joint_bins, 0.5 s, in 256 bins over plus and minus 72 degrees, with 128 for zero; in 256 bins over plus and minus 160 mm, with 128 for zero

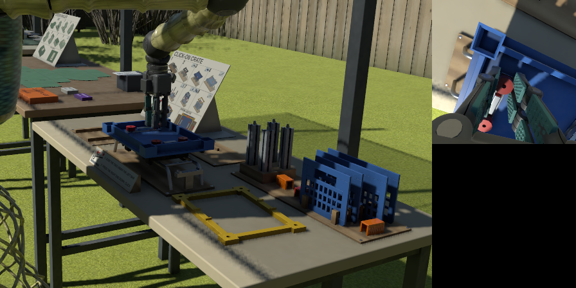R joints 94 21 67 110 -94 -69 79, 608 72 128, 0 0 -100, 18 -98 0, 23. Torso joints 708. Base. Camera -112 -1554 562, 48 83 -27, 87 -49 5

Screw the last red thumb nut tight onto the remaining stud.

123 128 130 127 123 127 224 40 143 128 128 128
